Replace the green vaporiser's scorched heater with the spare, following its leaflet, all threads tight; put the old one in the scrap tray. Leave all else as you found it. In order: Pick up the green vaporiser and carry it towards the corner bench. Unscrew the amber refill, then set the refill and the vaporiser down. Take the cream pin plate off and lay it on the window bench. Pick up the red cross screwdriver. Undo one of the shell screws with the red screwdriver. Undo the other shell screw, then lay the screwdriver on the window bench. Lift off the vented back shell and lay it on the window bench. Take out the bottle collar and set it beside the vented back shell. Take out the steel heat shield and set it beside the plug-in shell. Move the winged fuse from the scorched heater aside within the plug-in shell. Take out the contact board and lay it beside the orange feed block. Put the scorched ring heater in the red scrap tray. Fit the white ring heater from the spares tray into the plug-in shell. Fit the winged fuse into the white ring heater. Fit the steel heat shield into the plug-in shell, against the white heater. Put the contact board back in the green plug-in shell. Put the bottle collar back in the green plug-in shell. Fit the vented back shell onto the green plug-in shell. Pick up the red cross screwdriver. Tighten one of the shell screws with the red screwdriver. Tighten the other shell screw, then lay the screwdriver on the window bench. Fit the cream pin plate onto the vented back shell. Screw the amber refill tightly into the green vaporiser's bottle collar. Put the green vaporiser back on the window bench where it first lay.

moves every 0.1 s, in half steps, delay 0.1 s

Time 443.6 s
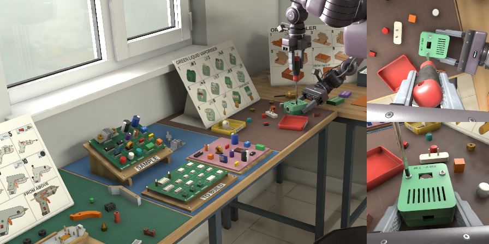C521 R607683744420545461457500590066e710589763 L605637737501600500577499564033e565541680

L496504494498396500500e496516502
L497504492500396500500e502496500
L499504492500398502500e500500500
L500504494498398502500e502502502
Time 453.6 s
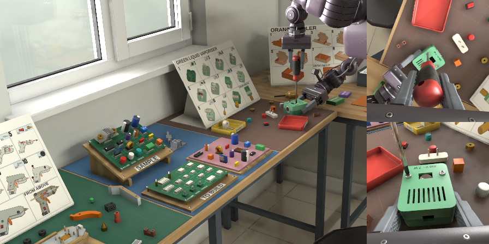C521 R607682744419545462457501590066e711589763 L605635736501600499412501547033e566537679

L498500500502608500500
L498498502502608500500
L498498500500608500500e524472504
L500498500500608500500
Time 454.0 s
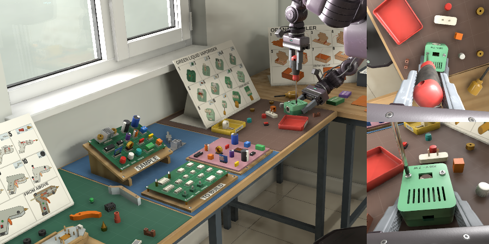C521 R607683744419545462457501590066e711589763 L604636737501600500475500597033e570530679

L502498502502606500500
L502498500502606500500e530472504
L502498500502608498500
L502498500502608498500
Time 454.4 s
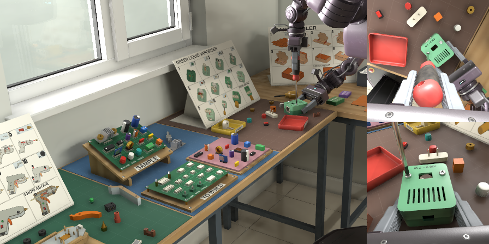C521 R607683744419545462457501590066e711589763 L605636737500600500555500584033e576523679

L504498498502608500500
L504498498502608500500e524486506
L504498496500608500500e510498505
L502498496500606500500e502506504
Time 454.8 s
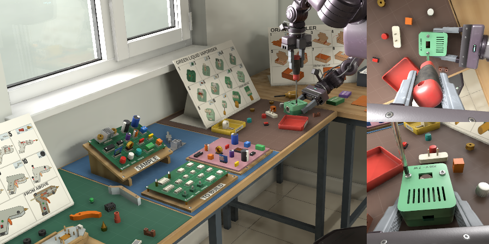C521 R608683744419545462457501590066e711589763 L605635738501600500599499515033e581520680

L502498496502606500500e502504504
L502498496502608498500e502502502
L504498494500608498500e500504502
L503498492500608500500e506500502
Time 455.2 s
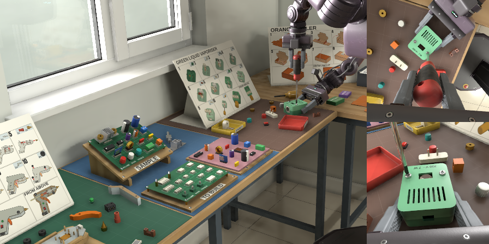C521 R607683744419545462457500590066e711589763 L606636737501600500578499437033e581520680

L503498492502608500500e506498502
L500498494502608500500e500502502
L498498494500600500500e500502502
L500498494500562500500
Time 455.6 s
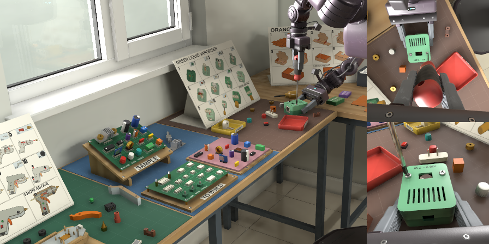C521 R607683744419545462457501590066e711589763 L606635737501600500507500400033e581519679

hold
L500498498500502500500
hold
L498500496
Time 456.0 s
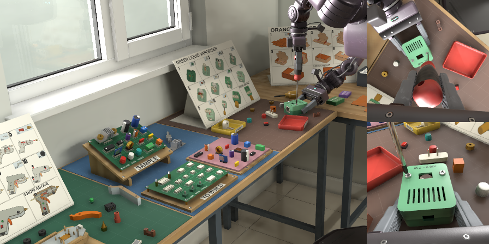C521 R607683744419545462457501590066e711589763 L607635736501600499489500401033e582519679

L498502496
L498506498
L498510498
L498514498502494500500
